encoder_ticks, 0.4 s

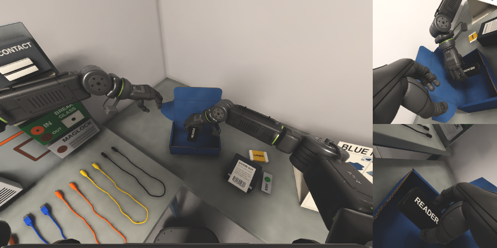R joints 57 31 -72 87 75 -49 -34, 546 -34 122, 16 1 -99, 20 98 4, 39, tips 12 13 105, 18 64 105, 3 65 105, -11 65 102, -23 70 92. L joints 90 57 -92 109 101 -41 -27, 521 125 293, 20 -13 -97, -32 93 -18, 29, tips 12 -18 104, 18 -60 105, 3 -60 105, -11 -61 102, -23 -63 92. Torso joints 800. Base. Head 0 50. Camera 132 0 666, 64 0 -77, 0 -100 0
2697,2406,1229,3043,2905,1486,1657,39,12,13,105,18,64,105,3,65,105,-11,65,102,-23,70,92,3071,2699,1004,3290,3194,1583,1745,29,12,-18,104,18,-60,105,3,-60,105,-11,-61,102,-23,-63,92,800,0,0,2048,2048,2616

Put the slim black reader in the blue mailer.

2710,2327,1228,2939,2982,1467,1499,24,13,32,101,18,54,103,3,60,104,-10,63,102,-23,70,92,3071,2700,1004,3292,3193,1583,1746,29,13,-18,104,18,-61,105,3,-60,105,-11,-61,102,-23,-63,92,800,0,0,2048,2048,2616
